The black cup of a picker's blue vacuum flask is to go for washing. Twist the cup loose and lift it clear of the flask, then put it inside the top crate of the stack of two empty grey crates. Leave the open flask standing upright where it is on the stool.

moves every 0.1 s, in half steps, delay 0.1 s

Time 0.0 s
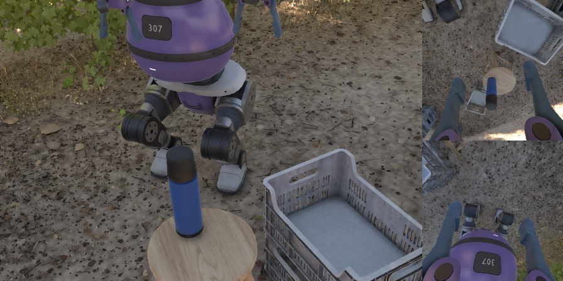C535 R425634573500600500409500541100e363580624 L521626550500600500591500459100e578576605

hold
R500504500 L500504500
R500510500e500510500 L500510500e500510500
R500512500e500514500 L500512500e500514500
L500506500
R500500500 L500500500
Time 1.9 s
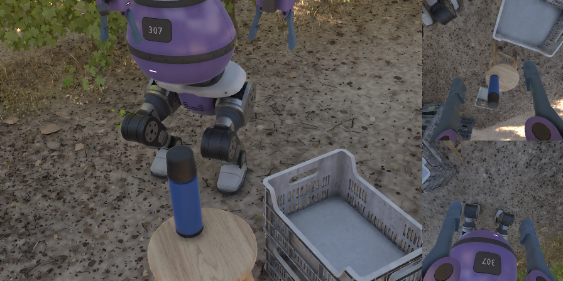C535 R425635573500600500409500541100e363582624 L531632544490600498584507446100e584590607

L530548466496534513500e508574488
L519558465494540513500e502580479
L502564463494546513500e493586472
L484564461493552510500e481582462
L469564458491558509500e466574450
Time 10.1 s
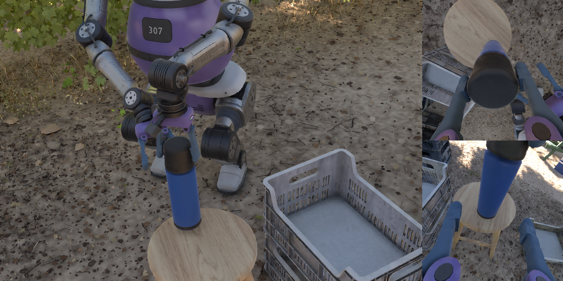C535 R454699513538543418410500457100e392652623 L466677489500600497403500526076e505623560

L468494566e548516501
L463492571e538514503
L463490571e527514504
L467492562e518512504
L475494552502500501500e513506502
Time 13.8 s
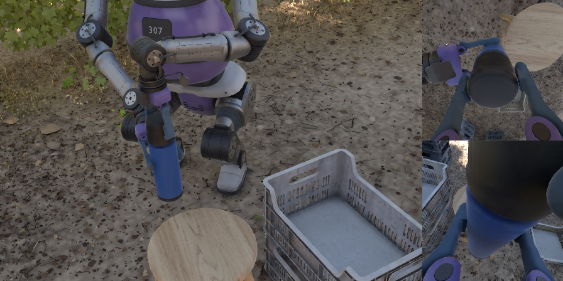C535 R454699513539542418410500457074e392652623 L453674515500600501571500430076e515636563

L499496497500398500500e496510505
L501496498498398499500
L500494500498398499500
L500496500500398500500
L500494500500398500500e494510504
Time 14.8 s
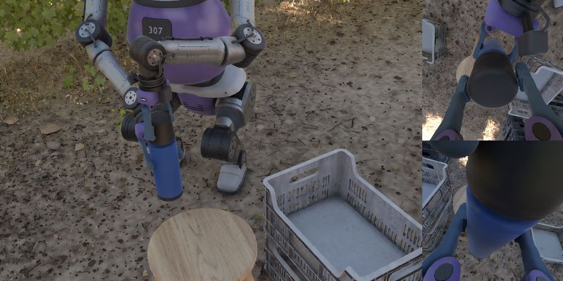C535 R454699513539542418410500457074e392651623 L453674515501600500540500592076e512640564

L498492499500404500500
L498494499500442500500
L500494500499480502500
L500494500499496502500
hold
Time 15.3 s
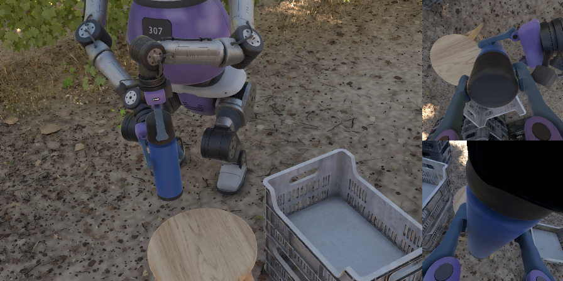C535 R454699513539542418410500457074e392652623 L453674515500600500476500597076e511642565

R500500500500500500500
hold
hold
hold
R500500500
hold
hold
hold
R500500500500500500526
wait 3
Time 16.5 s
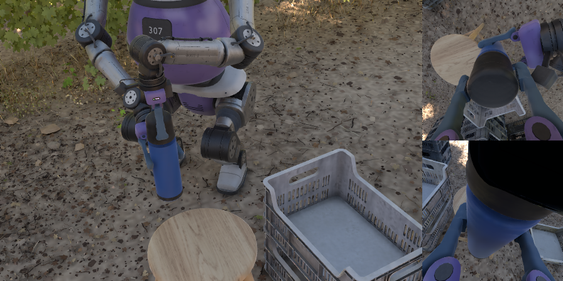C535 R454699513539542418410500457084e392652623 L453673515500600500476500597076e511642565

hold
hold
hold
L506500492
L513504478
L522506460
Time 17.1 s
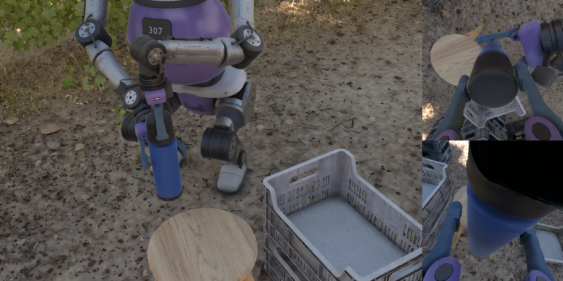C535 R454699513539542418410500457100e392651623 L454674514500600500476500597076e511641565

L530504443
R496498509 L536502435
R492494521e470526516 L537502433
R483488534e458550535 L534504434
R477478547e456570554 L534506434
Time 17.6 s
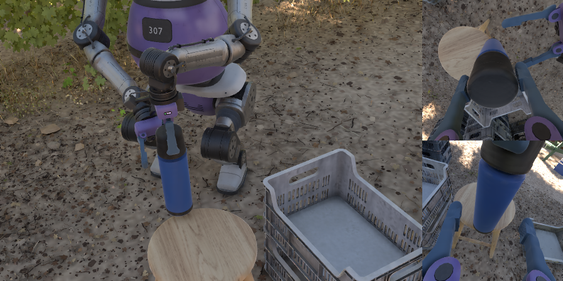C535 R453698515539542418410500457100e389654624 L462675499500600501476499597076e508635563

R465474550e456566559 L527514449
R457478548e451546550 L517524470
R459486538e451526536 L507524486
R467494526 L503518495
R480498514 L500508500
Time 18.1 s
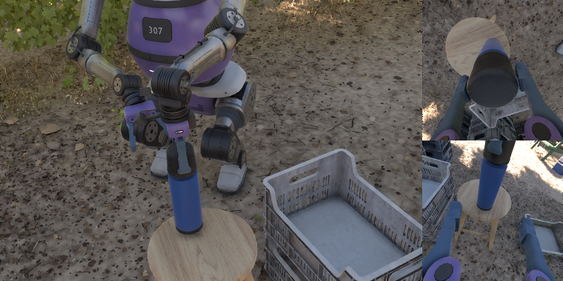C535 R444693527538542418410500457100e376668637 L468681488500600500476499597076e500627562

L499502502
R499500502
hold
L500498500500500500514
L500502500
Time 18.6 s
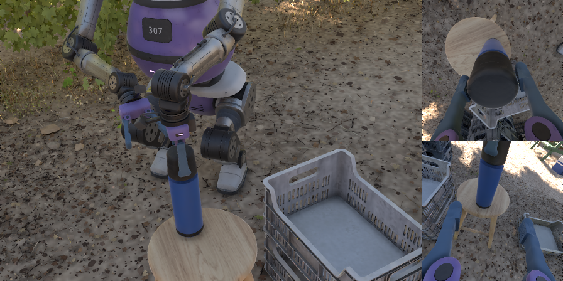C535 R441692529539542418410500457100e372668639 L468682488500600500476500597076e499627562

hold
hold
hold
L500496500500520500500
L500492500500552500500
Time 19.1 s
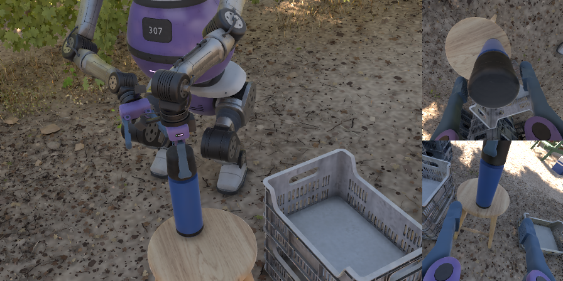C535 R441693529539542418410500457100e372668639 L468682488500600500478500598090e499627562

L500488500500572500500
L502488501500578500500
L500488500500578500500
L500490500500576500500
L500492500500556500500
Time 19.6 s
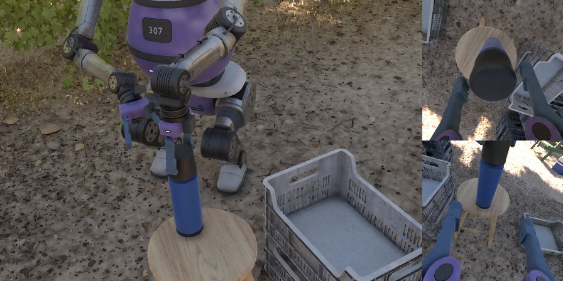C535 R442692529539542418410500457100e372668639 L468679488500600500544500590090e500626561

L500496500500526500500
hold
L500500500
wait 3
L500502500
hold
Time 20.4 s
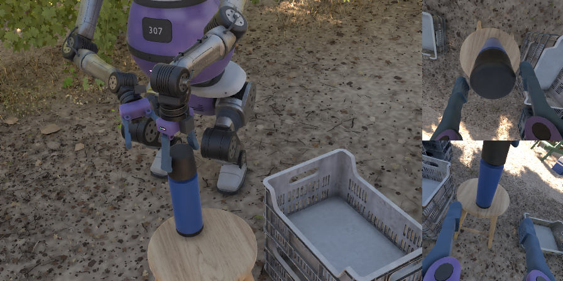C535 R441692529539542418410500457100e372668639 L468678488500600500560500580090e500626561

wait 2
L500500500500500500460
L500500500500500500460
L500500500500500500460
L500500500500500500460
L500500500500500500460
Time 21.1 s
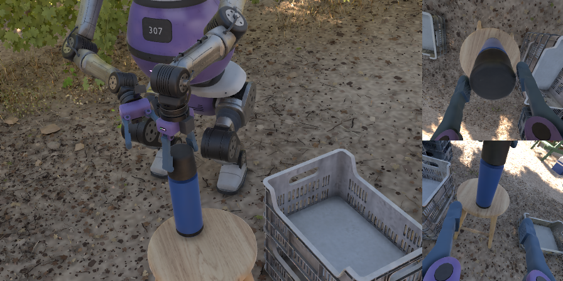C535 R441692529539542418410500457100e372668639 L468679488500600500560500580072e500626561

L500500500500500500490
L500504500500500500490
L500518500500500500490
L500532500500490500500
L500534500500454500500
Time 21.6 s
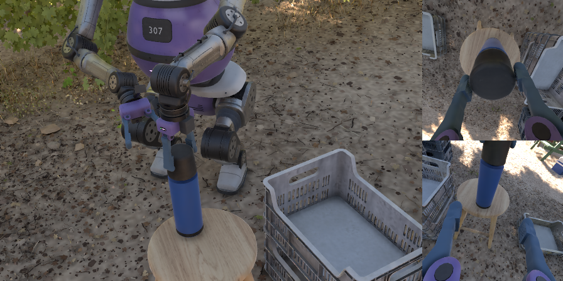C535 R441692529539542418410500457100e372668639 L468679488500600500560500580072e500626561

L500534500500418500500
L498534499500402500500
L498534499500400500500
L498534499500400500500e504514502
L501534498500398500500e505512503
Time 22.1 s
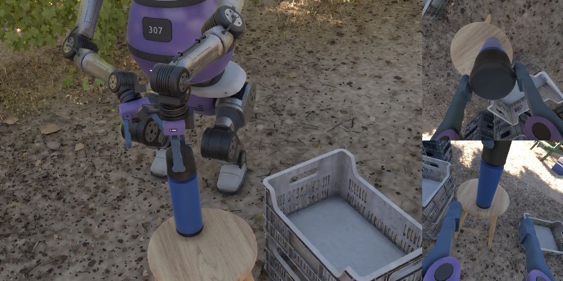C535 R441692529539542418410500457100e373668639 L468679488500600500486500599072e498626562

L501536498500398500500
L501530498500408500500
L504514500500444500500
L504494500
L504472500
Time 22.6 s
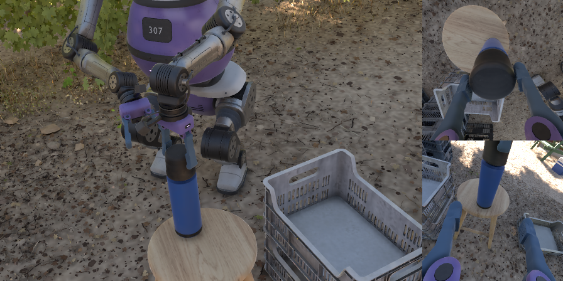C535 R441693529539542418410500457100e372669639 L468679488500600500425500566072e500627561

L502450501
L500434500
L500430500
L499438502
L499456502
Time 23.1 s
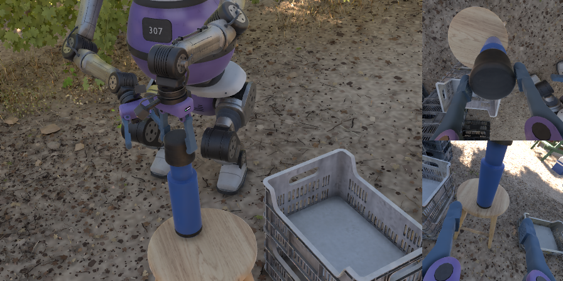C535 R441692529539542418410500457100e372668639 L468665488500600499424500565072e500622561

L500476500
hold
hold
hold
hold
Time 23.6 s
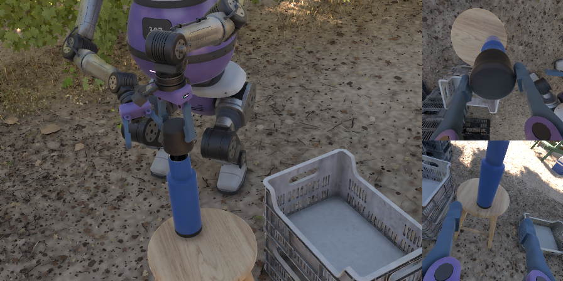C535 R441692529539542418410500457100e372668639 L468659488500600500424500566072e500618560

hold
L523502511500504500500
L552502525500508500500
L584506541502510501500e615558507
R500500500 L603510553502514501500e632554518
L613520555502514501500
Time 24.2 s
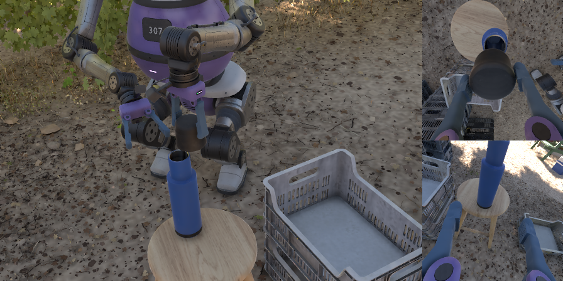C535 R441692529539542418410500457100e372668639 L478660493500600499428501569072e515627561

L613530555503514499500
L612538553499514497500
L611548550495512496500
L606556547495512496500
L603562544494512495500
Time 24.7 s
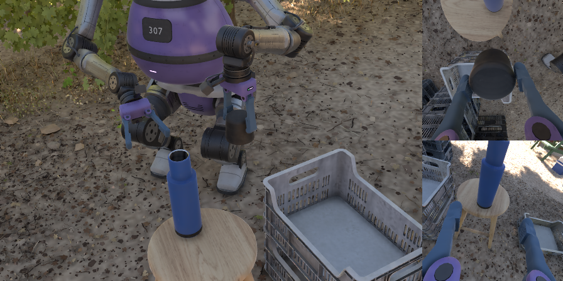C535 R442692529539542418410500457100e372668639 L509668507502600497437504578072e549639573

L601566543494510495500e598488572
L600566542495508496500
L598566541495508496500
L598568541493508496500
L596570540493508496500
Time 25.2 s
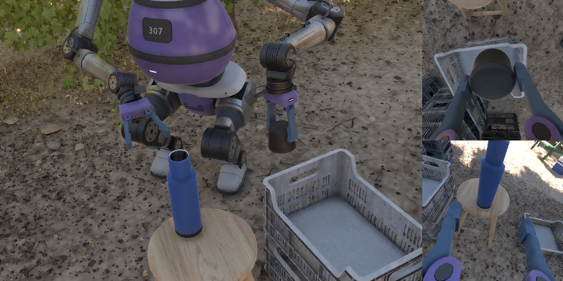C535 R442693529539542418410500457100e372668639 L537686519506599491445511583072e575635593

L594572539494510495500
L586582538494510495500
L576592535491510496500
L565602532493506496500
L551610527
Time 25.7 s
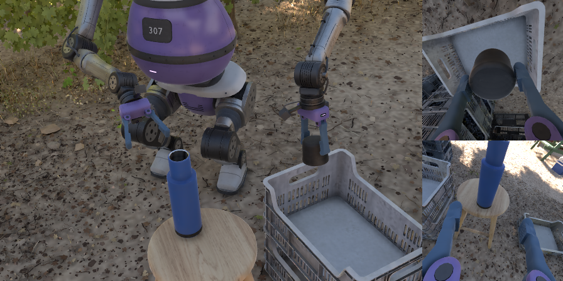C535 R441692529539542418410500457100e372668639 L561709529509598483454519587072e586618604

L538618523
L524622519
L509624513498502499500e474596503
L500624509
L495624506
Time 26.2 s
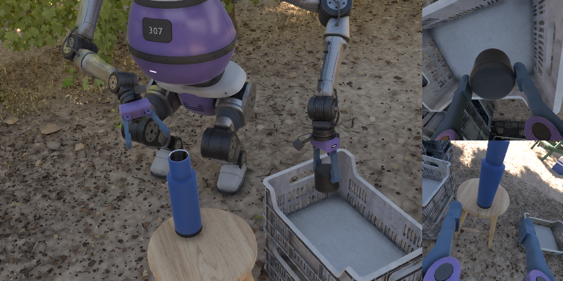C535 R442692529539542418410500457100e372668639 L571741535509598482455520587072e582637605

L494624508
L493616505
L492602503
L492584503
L495566502
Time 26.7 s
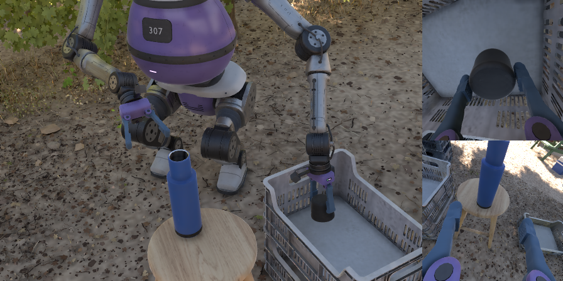C535 R442693529539542418410500457100e372668639 L570773537509598481456521587072e566663605

L496548500
L496536500
L498524499
L498514499
hold
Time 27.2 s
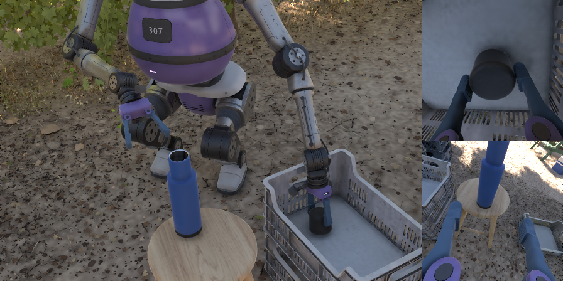C535 R442692529539542418410500457100e372668639 L569786538509598481456521587072e548673600

L499508502
hold
hold
L500502500500500500500
hold
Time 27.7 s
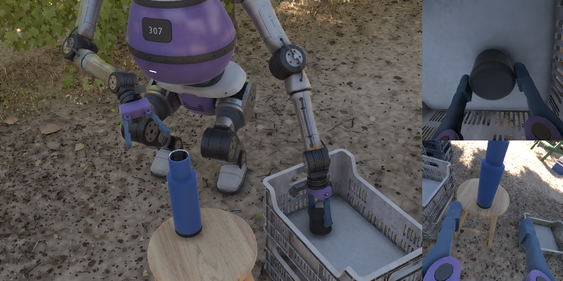C535 R441692529539542418410500457100e372668639 L569786538509598482456520587072e547673599

hold
hold
L500500500500500500500
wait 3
L500500500500500500528
hold
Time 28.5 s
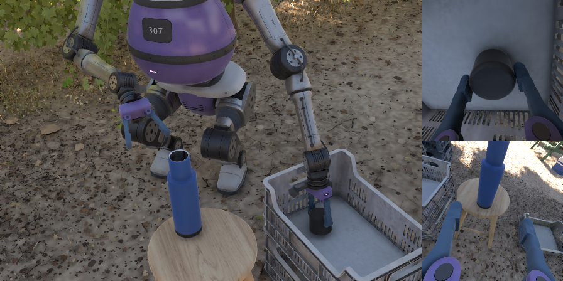C535 R442692529539542418410500457100e372668639 L569786538509598482456520587073e548673599

hold
hold
hold
hold
L498500499498500499500
L500484496
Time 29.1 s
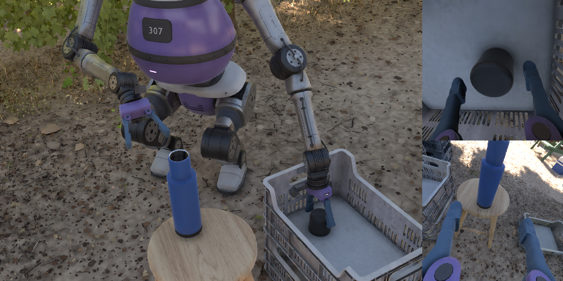C535 R442693529539542418410500457100e372668639 L569786538509598482456520587100e548673600

L504456495
L505426494
L504402493
L504392493
L504388491
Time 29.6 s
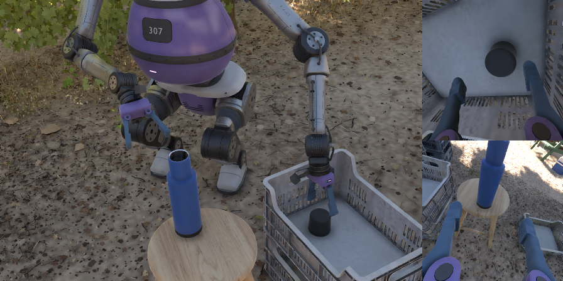C535 R442693529539542418410500457100e372668639 L570768536510598481456521587100e566662605

L505388489e558410499
L505390489e549408495
L504398491
L504412493
L503440495
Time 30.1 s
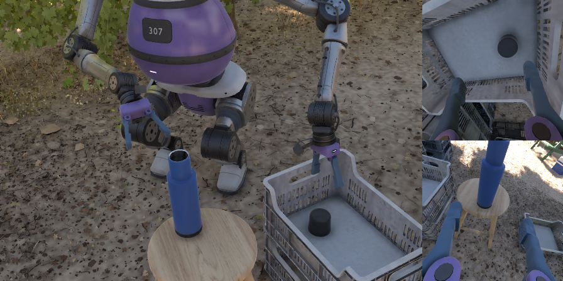C535 R442693529539542418410500457100e372669639 L571739534509598481456521587100e582639605

L502476496
hold
hold
L498500499
hold
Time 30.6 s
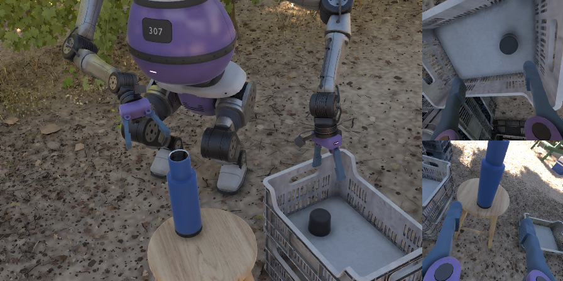C535 R442692529539542418410500457100e372669639 L571734533509598481456521587100e584632605

hold
hold
hold
hold
hold
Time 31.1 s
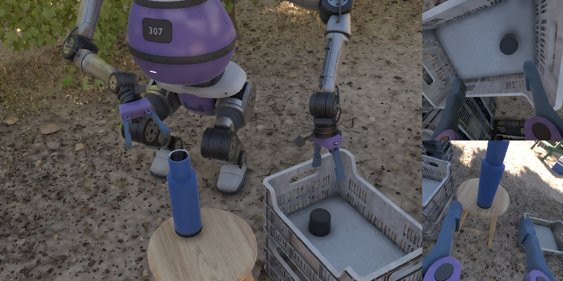C535 R442693529539542418410500457100e372669639 L571734533509598481456521587100e584632605

hold
hold
hold
hold
hold
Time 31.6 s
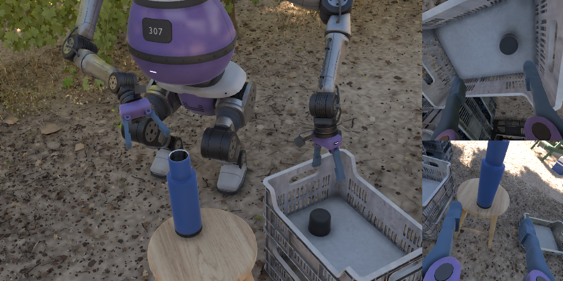C535 R442693529539542418410500457100e372669639 L571734533509598481456521587100e584632605

done
